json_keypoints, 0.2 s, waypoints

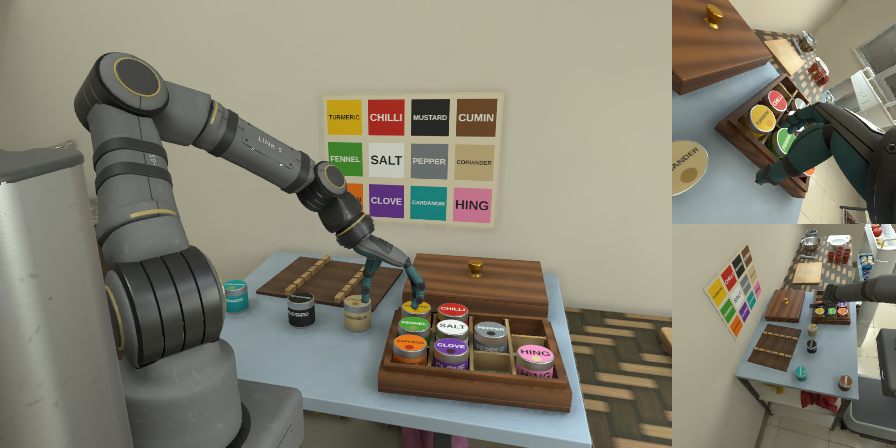R 419 -161 93, -1 0 -100, 8 -100 0, 68, tips 13 -2 105, 18 79 106, 3 79 105. Base. Camera -365 -323 478, 91 29 -30, 29 -95 -3
{"arm": {"points": [419.9, -160.7, 213.3, 415.3, -116.9, 93.2, 422.5, -204.9, 93.3], "thumb": [12.5, -1.5, 105.0], "index": [17.7, 79.2, 105.6], "middle": [2.9, 79.5, 105.4]}, "base": [0.0, 0.0, 0.000]}

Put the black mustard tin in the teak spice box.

{"arm": {"points": [439.2, -101.2, 214.1, 425.7, -59.4, 94.0, 451.0, -144.0, 94.2], "thumb": [12.6, -1.4, 105.0], "index": [17.6, 80.2, 105.5], "middle": [3.0, 79.7, 105.4]}, "base": [0.1, 0.0, 0.000]}
